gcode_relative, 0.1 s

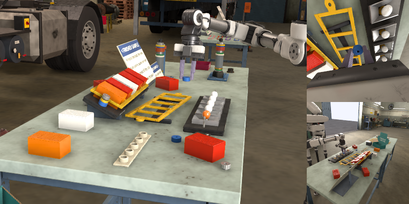R 666 7 121, 1 17 -98, -100 8 0, 29. Base. Camera 464 1582 427, 20 -95 -25, -98 -21 4

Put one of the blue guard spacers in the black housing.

G91 G1 X-10.5 Y-11.4 Z-4.3 A0.0 B0.0 C0.5 S25.2
